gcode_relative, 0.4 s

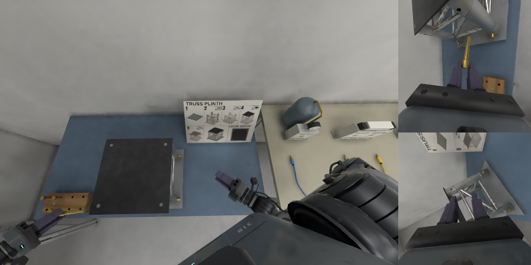R 203 -128 964, 89 38 -27, -33 11 -94, 34. L 391 499 1005, 36 -65 -67, -51 46 -72, 17. Base. Camera 209 -28 1632, 32 -18 -93, -49 -87 0

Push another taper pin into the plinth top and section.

T2 G91 G1 X6.5 Y-27.4 Z-5.5 A-9.3 B7.6 C-3.2 S10.4
